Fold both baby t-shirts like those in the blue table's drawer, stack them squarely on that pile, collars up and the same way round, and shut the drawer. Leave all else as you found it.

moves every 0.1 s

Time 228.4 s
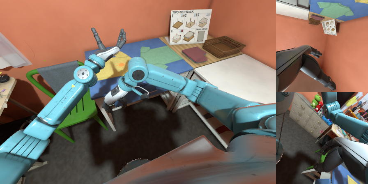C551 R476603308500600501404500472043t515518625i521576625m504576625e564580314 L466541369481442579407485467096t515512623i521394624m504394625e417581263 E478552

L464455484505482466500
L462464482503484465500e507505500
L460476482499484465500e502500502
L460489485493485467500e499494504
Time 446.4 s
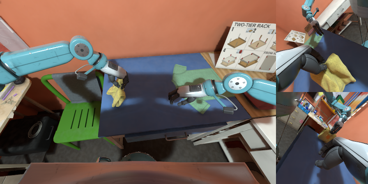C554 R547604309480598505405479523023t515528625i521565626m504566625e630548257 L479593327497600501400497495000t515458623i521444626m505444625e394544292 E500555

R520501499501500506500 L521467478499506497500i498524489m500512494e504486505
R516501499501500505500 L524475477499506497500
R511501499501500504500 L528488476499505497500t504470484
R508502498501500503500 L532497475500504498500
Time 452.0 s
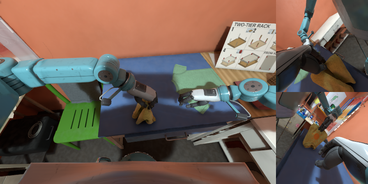C554 R557605308467594508409466522023t515528625i521565626m504566625e633545246 L508595301514599499402514512000t515458623i522444626m504444625e408549299 E500555

L469523503499500493500
L469524503499500493500
L470524504499500493500
L471525504499500493500
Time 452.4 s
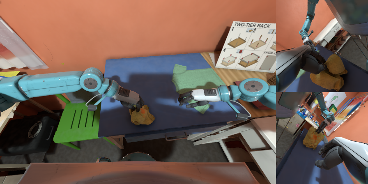C554 R557605308467594508409466522023t515528625i521565626m504566625e633545246 L495605302525597498404525512000t515458623i522444626m504444625e394556289 E500555

L471525504499500493500
L471525504499501493500
L472524504499500493500
L474522503500500494500
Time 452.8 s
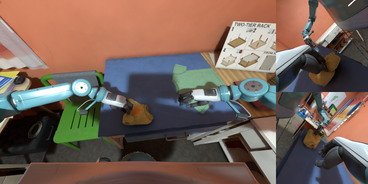C554 R557605308467594508409466522023t515528625i521565626m504566625e633545246 L485613303534594496407534512000t516458623i522444626m504444625e386563278 E500555

L475520503500500494500
L475519503500500494500
L475518503499500495500
L476514503499501496500
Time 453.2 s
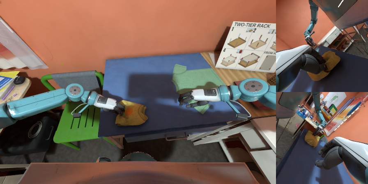C554 R557605308467594508409466522023t515528625i521565626m504566625e633545246 L475621305541591495410542511000t516458623i522444626m504444625e382567269 E500555

L476510503500501497500e494500490
L476509503500500498500e494498491
L477507503500500498500e495499492
L485505502
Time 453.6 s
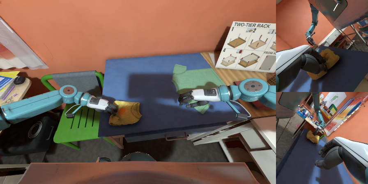C554 R557605308467594508409466522023t515528625i521565626m504566625e633545246 L465625306546589495412546512000t516457623i522444626m504444625e380568265 E500555

hold
Li497524488
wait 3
L500502500
L500503500
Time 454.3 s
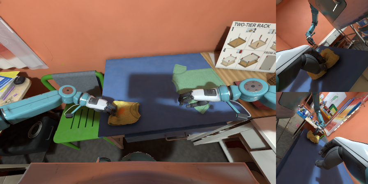C554 R557605308467594508409466522023t515528625i521565626m504566625e633545246 L464625306545589495412546512000t516458623i523444626m504444625e379568265 E500555

L498502500500500502500t502478490i497518492m500509496
L497500500500499503500t500493497i498507496m500503498
L496500501500499504500t500510501i499495499m500494500
L496499501500500504500t500506501i500499499m500499500
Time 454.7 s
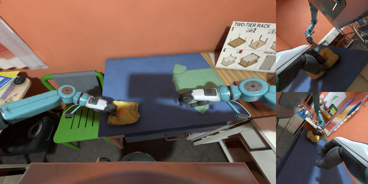C554 R557605308467594508409466522023t515528625i521565626m504566625e633545246 L463626306542590495410543511002t515460623i521443625m504442625e379567265 E500555

L496499501501500505500t500511501i500493500m500494500
L497499500501500505500t500506501i500496501m500497500
L496499500501500504500t500509500i500492500m500490499
L496499500500500504500t500509500i500492500m500488499
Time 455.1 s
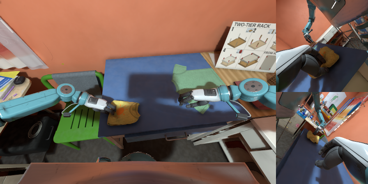C554 R557605308467594508409466522023t515528625i521565626m504566625e633545246 L461626306536593496408537512019t515470625i521436625m504436625e378565265 E500555

L494499501500500506500i500493500
L491499502501500507500m500497500
L489499502501500508500m500502501
L488500501501500508500
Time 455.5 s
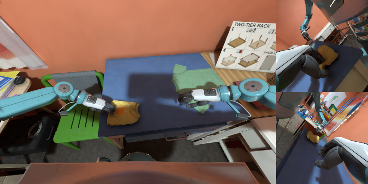C554 R557605308467594508409466522023t515528625i521565626m504566625e633545246 L458625307529596497405529512033t515477624i521430625m504427625e377562265 E500555

L489500501501500508500
L490497501501499507500
L495482500500496505500
L500466499500492502500
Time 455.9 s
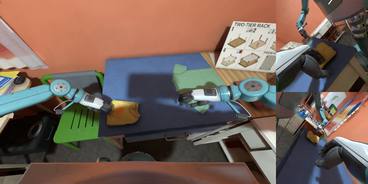C554 R557605308467594508409466522023t515528625i521565626m504566625e633545246 L454623307518598499402518510033t515477624i521429625m504429625e375558265 E500555

L503457499500490500500e489477492
L502459499500490500500
L502475500499493500500
L501491500
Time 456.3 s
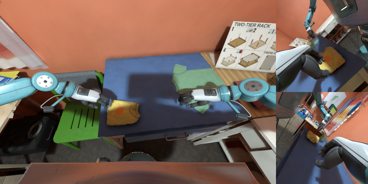C554 R557605308467594508409466522023t515528625i521565626m504566625e633545246 L454607307517598501402517497033t515477624i521429625m504429625e371550261 E500555

R500500500
hold
hold
B501497499
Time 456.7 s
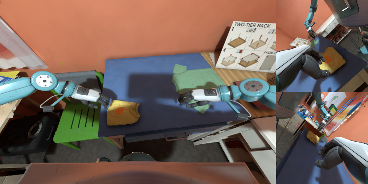C554 R557605307467594508409466522023t515528625i521565626m504566625e633545246 L454607307518598501402518497033t515477624i521429625m504429625e371550261 E500555

L500500500 B503489498
B505479497
B507467495
B510457493
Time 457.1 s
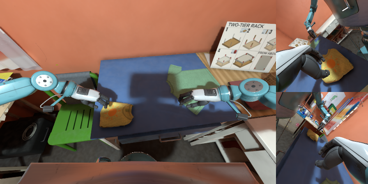C554 R557605307467594508408466522023t515528625i521565626m504566625e631545246 L455607307518598501402518497033t515477624i521429625m504429625e369550261 E500555

B512449492
B513443491
B514439491
B514436490
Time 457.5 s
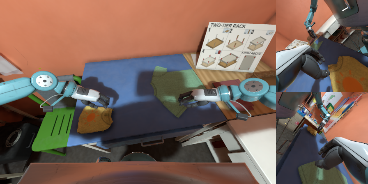C554 R557605307467594508409466522023t515528625i521565626m504566625e630545246 L454607307518598501402518497033t515477624i521429625m504429625e368550260 E500555

B514436490
B514438490
B513442491
B512448492
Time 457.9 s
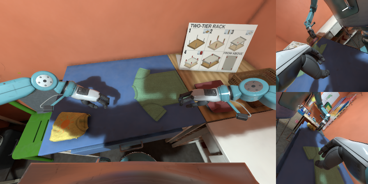C554 R557605307467594508409466522023t515528625i521565626m504566625e630545246 L454607307517598501402518497033t515477624i521429625m504429625e368550260 E500555

B510456493
B508465494
B506475496
B504486498
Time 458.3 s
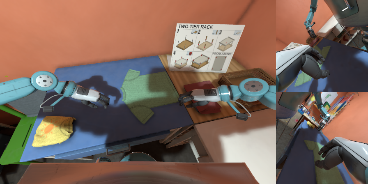C554 R556605307467594508409466522023t515528625i521565626m504566625e632545246 L454607307517598501402517497033t515477624i521429625m504429625e370550261 E500555

hold
hold
hold
hold
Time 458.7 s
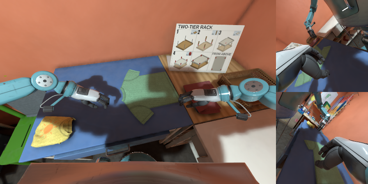C554 R557605307467594508409466522023t515528625i521565626m504566625e633545246 L455607307518598501402518497033t515477624i521429625m504429625e371550262 E500555

hold
hold
hold
R478504503500495497500t500496500i500504500m500504500 L508504519500499501500t500499500i500501500m500501500
R456509506500490494500 L515507538500498502500
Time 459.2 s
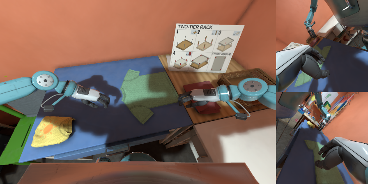C554 R556605308467594508408466522023t515528625i521566626m504566625e632546249 L455607308517598501402517496033t515477624i521430625m504429625e372551264 E500555

R444511509500488492500 L519509549499497503500
R444510509500488491500 L519509548500496503500
R444509507501488492500e466516554 L520508546500496503500
R444510507501489492500e460512553 L519508547501497504500e533505535
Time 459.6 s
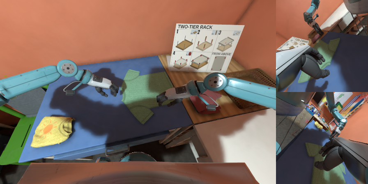C554 R531610311479598502402478503030t515524625i521569626m504569626e621556270 L463612329513599500401513492031t515476624i521430625m504430625e384557279 E500555

R445510508501489492500e455510550 L519509548501497504500e536503534
R445510507501488492500e449509546 L519509548501497503500e539503532
R445510507501488492500e444507542 L519509547500496503500
R444511507500488492500e439505538 L519509547500496503500
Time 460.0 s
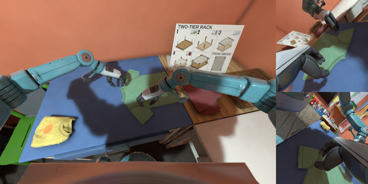C554 R508615314490600500401490486030t515524625i521569626m504569626e600560290 L471616349508600500401508487031t515476624i521430625m504430625e401558293 E500555

R444511507500488492500 L519509548501496503500
R448509506501489493500 L518508545501497503500
R467505503501493496500 L512505529
R487502501
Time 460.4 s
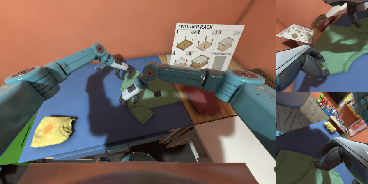C554 R490618316499600499404499472030t515524625i521569626m504569626e577561300 L478618364505600500401505484031t515476624i521430625m504430625e422558301 E500555

R499500500
hold
hold
hold
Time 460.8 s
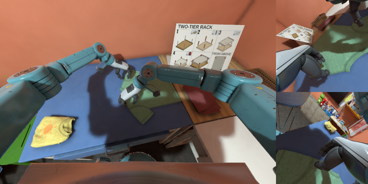C554 R489618317500600500404500471030t515524625i521569626m504569626e576561300 L478619366505600501401505484031t515476624i521430625m504430625e422558302 E500555

R497511500500493500500 L497511500500505500500
R494520501500487500500 L495520499500510500500
R494521500500490500500 L497521498500509500500
R498514500 L500514499
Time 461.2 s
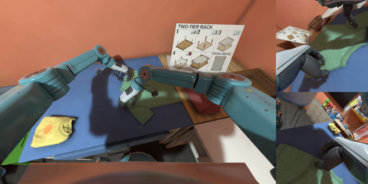C554 R487624317500600500408500460030t515524625i521569626m504569626e571564300 L477625365505600500400505493031t515476624i521430625m504430625e428561302 E500555

R500511499 L501511499
R500510500t500502500i500499500m500499500 L500510500t500497500i500502500m500503500
R500507501t500506499i500497499m500498499 L501507500t500495499i500503499m500502499
R502503501t500504500i500497500m500497500 L502503500t500498500i500502500m500502500
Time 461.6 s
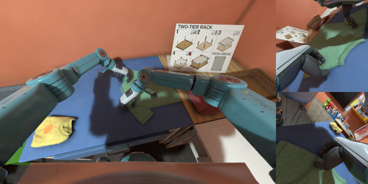C554 R487628317500600500408500460029t516524625i521568625m504569625e570566299 L477628365505600500400505494029t515476624i521432625m504432625e431562302 E500555

R503503501t500506499i500497500m500499500 Lt500496499i500502500m500501500
R502503501t501514496i500493498m500496499 L503503501t501485497i499508498m500504499
R502503501t500505500i500496500m500496500 L504503501t502475492i499514495m500507497
R502502501t500505499i500498499m500498499 L505502500t502473491i499515495m500508497
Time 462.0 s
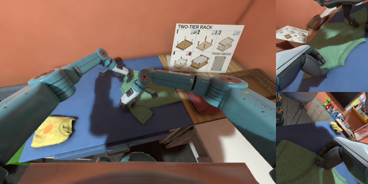C554 R488628318500600500408500460016t516532623i521562624m504565625e571566299 L478628365504600500400504494010t516464622i520441623m504436624e433562302 E500555

R503502501t501513497i500492498m500496499 L503501500t503476489i500515494m500509497
R504502501t502525490i499483494m500491497 L502500500t502483492m500507498
R503501501t503527487i499482493m501490496 L503500500t502484493i499514495m500506499
Rt502521490i499485494m501491497 Lt502488495i499513495m500505499
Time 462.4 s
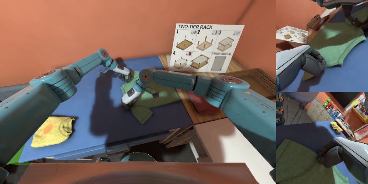C554 R489628318500600500408500460000t516544620i521556623m504557622e572566299 L479628365505600500400505494000t516450617i521445622m504445621e433562302 E500555

Rt503520490 Lt503487494i499514494m501505499
Ri499484494m500495499 L499500500t504486494i499516494m501505499
R497498499t504521490i499482493m500494499 L497498500m500506498
R494495499i499482492m500493498 L494495499t504485493i499517493
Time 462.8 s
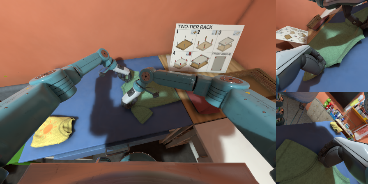C554 R489628318500600500408500460000t515544620i521555624m505555622e572566299 L479628365505600500400505494000t515450618i521445623m505446622e433562302 E500555

R493493499t504523489i499481492 L492493499t504484492i499519492m500507498
R493493499i499480491m500492497e496494503 L493493499m501508498
R496495499t504524488e497495503 L496495499t504486493m501507498
Ri500479490e499497501 Lm501507497
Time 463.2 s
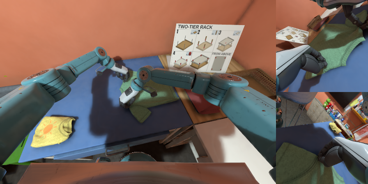C554 R486625317500600500408500460000t515544621i521555624m504554623e570564300 L477625365505600500400505494000t515445617i523453622m504449623e428561302 E500555

Rt505525487m501491496 Lt500515507i498493503m500498502
Lt500512507i498496503m500501502
Li498498503
Lt501509504i499500500m500499500
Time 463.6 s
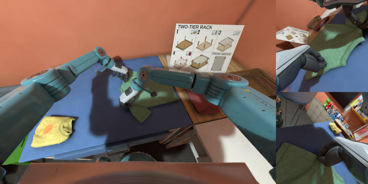C554 R486626317500600500408500460000t515545621i521554624m505554624e570564300 L476626365505600500400505494000t514447620i522448625m504449625e428561302 E500555

Lt502499500i498507497m501504498
Lt501505501i500503499m500502499
L500499500500501499500t500509502i500500501m500501500
L500499499500502499500t500511502i501499501m500499500
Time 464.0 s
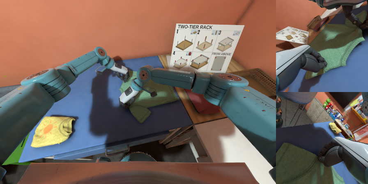C554 R486626317500600500408500460000t515545621i521554624m505554624e570564300 L476625365505600500400505494000t514448620i523449626m503449625e428561302 E500555

L501499499500503498500t499518503i501492502m499492501
L501499499500503498500t499519504i502492502m499491502
L501499498500503498500t499518504i500490502m499490502
L501499498500503499500t500513501i500487501m501490500
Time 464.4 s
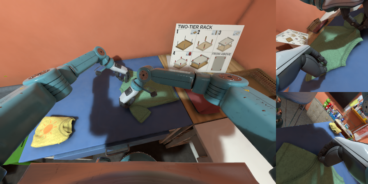C554 R486626317500600500408500460000t515545621i521554624m505554624e570564300 L477625364508600500400508498010t513466623i524440628m503441626e429561302 E500555

L500504499500503499500t501514500i500487499m501487499
L500512500t501507501i499493499m501493500
L502513500t501501501i498500499m500499500
L504507500t501500501i498501499m501500500
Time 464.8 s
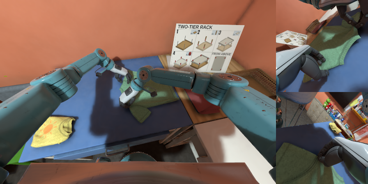C554 R486626317500600500408500460000t515545621i521554624m505554624e570564300 L477628364509600500400509501031t514477624i523430627m504431626e434562302 E500555

L505504499i499500499m500499500
L506504499t500498500i500501499m500501500
L507504499t501496500i499505499
L507505499t501489498i499509498m500503499
